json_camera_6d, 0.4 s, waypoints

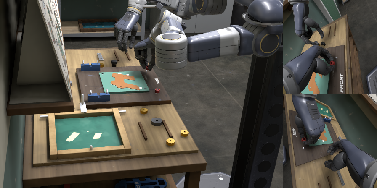R -56 -191 1721, -6 89 45, -54 35 -76, 30, tips 15 25 124, 24 70 126, 6 69 125, -10 40 66, -22 39 59. L 24 -111 1658, -5 90 44, 67 36 -65, 10, tips 15 -33 124, 24 -60 125, 7 -56 126, -10 -42 58, -22 -41 52. Base. Camera 727, 5 -89 -46
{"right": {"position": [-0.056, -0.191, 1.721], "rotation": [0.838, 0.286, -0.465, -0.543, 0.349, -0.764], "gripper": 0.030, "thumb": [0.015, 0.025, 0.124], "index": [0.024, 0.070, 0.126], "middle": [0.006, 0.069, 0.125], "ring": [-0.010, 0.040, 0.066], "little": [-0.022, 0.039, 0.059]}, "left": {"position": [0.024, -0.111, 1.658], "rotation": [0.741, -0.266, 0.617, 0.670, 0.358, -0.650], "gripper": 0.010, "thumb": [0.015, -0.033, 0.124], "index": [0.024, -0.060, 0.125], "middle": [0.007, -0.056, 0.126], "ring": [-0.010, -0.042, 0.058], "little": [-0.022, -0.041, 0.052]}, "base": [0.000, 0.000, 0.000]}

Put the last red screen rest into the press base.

{"right": {"position": [-0.056, -0.190, 1.720], "rotation": [0.839, 0.286, -0.462, -0.541, 0.350, -0.765], "gripper": 0.030, "thumb": [0.015, 0.025, 0.124], "index": [0.024, 0.070, 0.126], "middle": [0.006, 0.069, 0.125], "ring": [-0.010, 0.040, 0.066], "little": [-0.021, 0.039, 0.059]}, "left": {"position": [0.019, -0.114, 1.690], "rotation": [0.735, -0.272, 0.621, 0.676, 0.365, -0.640], "gripper": 0.000, "thumb": [0.015, -0.039, 0.123], "index": [0.024, -0.059, 0.125], "middle": [0.006, -0.052, 0.124], "ring": [-0.010, -0.042, 0.058], "little": [-0.021, -0.041, 0.053]}, "base": [0.000, 0.000, 0.000]}
